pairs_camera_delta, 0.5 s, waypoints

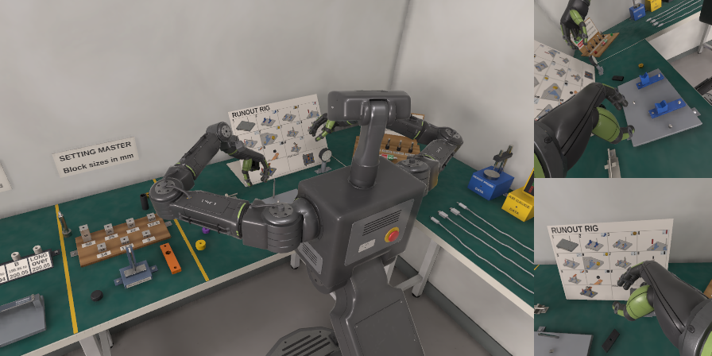R 188 -166 1444, -64 72 29, -26 -55 80, 32, tips 15 23 124, 24 70 126, 6 70 125, -10 40 66, -21 39 60. L -35 9 1299, 12 91 39, -83 30 -46, 40, tips 15 -19 124, 24 -75 125, 6 -75 125, -10 -40 66, -22 -39 59. Base. Camera 882, 2 -82 -57

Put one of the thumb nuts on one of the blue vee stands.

R: position x=-1 y=+0 z=-1 rotation rx=+0.0 ry=+0.0 rz=-0.1 grip=-1 thumb thumb_x=+0 thumb_y=+0 thumb_z=+0 index index_x=-1 index_y=+0 index_z=+0 middle middle_x=+0 middle_y=+0 middle_z=+0 ring ring_x=+0 ring_y=+0 ring_z=-1 little little_x=-1 little_y=+0 little_z=+0 | L: position x=-160 y=-8 z=+21 rotation rx=+4.6 ry=-29.7 rz=-15.3 grip=+3 thumb thumb_x=+0 thumb_y=+2 thumb_z=+0 index index_x=+0 index_y=-2 index_z=+0 middle middle_x=+0 middle_y=-1 middle_z=+0 ring ring_x=+0 ring_y=+0 ring_z=+0 little little_x=+0 little_y=+0 little_z=+0 | base forward=+0 left=+0 turn_left=+0.0
